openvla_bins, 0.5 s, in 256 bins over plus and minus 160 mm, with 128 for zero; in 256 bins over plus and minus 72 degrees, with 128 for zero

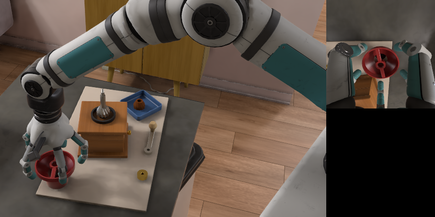R -266 129 1033, -7 76 65, -47 -60 65, 108, tips 0 -62 146, 59 -19 146, 37 50 146, -36 50 146, -59 -19 147. Camera 868, 7 -76 -65

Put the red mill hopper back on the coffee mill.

127 134 133 128 128 128 175 128 128 128 128 128 128 128 128 128 128 128 128 128 128 128
